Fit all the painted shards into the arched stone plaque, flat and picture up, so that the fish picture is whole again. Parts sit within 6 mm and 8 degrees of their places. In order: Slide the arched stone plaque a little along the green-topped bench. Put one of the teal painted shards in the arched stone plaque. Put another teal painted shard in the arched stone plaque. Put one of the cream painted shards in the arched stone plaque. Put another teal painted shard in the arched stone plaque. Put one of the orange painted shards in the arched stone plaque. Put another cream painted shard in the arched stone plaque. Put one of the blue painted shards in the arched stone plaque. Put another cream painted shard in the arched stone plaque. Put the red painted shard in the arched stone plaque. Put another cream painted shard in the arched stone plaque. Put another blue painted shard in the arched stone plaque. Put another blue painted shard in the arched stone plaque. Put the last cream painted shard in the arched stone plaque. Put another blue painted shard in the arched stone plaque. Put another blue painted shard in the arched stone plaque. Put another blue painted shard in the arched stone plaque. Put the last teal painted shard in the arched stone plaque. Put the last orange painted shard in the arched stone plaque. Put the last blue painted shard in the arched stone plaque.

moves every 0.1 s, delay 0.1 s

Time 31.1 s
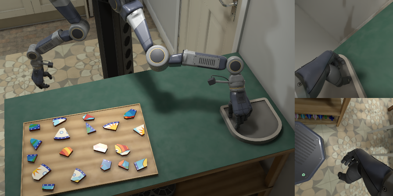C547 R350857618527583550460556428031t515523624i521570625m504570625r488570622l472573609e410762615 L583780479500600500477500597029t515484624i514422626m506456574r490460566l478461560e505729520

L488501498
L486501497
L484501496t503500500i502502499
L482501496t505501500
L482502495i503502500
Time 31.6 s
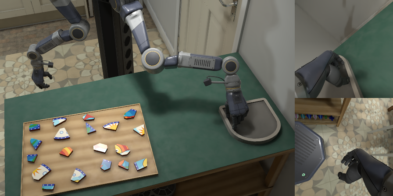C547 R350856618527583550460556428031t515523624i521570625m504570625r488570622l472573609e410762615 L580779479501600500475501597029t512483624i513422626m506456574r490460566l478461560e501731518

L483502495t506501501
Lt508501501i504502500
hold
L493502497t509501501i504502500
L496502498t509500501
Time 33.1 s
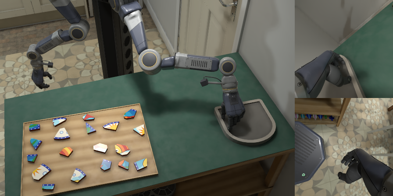C547 R350857618527583550460556428031t515523624i521570625m504570625r488570622l472573609e410762615 L576779478500600500477500597029t518484624i517423625m506456575r490460566l478461560e499732518

Lt502498500i498500500
hold
Lt501499500
hold
L499498500t500500501
L499495500t500500501
L499491501t499500501
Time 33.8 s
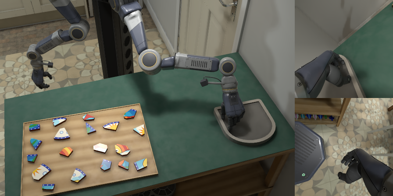C547 R350857618527583550460556428031t515523624i521570625m504570625r488570622l472573609e410762615 L576779478500600500477500597028t517483624i515423625m506456575r490460566l478461560e499731518

L499487501t499500500
L495485499t498501500
L489486495500499499500
L477490489500498500500e477500491
L464493482500497500500
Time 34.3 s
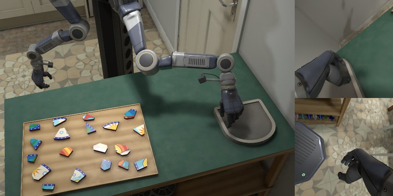C547 R350856618527583550460556428031t515523624i521570625m504570625r488570622l472573609e410762615 L573773476500600500476500597029t515483625i515423625m506456575r490460566l478461560e496730516

L454496476500497500500
L448498474500497500500
L446499473500496500500e453507499
L446499472500496500500e454505502
L445500472500496501500e457504505
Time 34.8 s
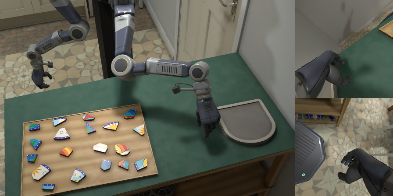C547 R350856618527583550460556428031t515523624i521570625m504570625r488570622l472573609e410762615 L546772462500600500469500595029t515483625i515423625m506456575r490460566l478461560e473734513

L445499472500496501500e460503507
L445499472500496500500e463502508
L445499472500496500500e466500509
L445500472500496500500e470498508
L446501471500497500500e473497508
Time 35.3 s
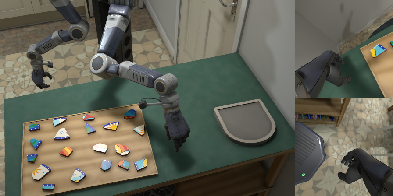C547 R350856618527583550460556428031t515523624i521570625m504570625r488570622l472573609e410762615 L516772446500600500462500593029t515483625i515423625m506456575r490460566l478461560e452736517

L448502473500497500500
L451501475499497500500
L462502481499497500500
L475502488
L487501494500499501500
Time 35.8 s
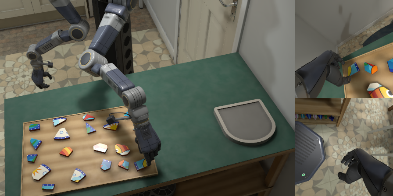C547 R350857618527583550460556428031t515523624i521570625m504570625r488570622l472573609e410762615 L492774432500600500457500590029t515483625i515423625m506456575r490460566l478461560e441734521

L494500498
hold
hold
L500499501
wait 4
L501499501
hold
hold
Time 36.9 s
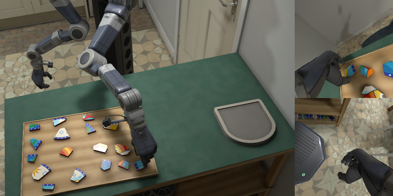C547 R350857618527583550460556428031t515523624i521570625m504570625r488570622l472573609e410762615 L489774431499600500457500590029t515483625i515423625m506456575r490460566l478461560e440734521

L500501502500500499500
L500504503
L500506502
L500508501500501500500
L500511501
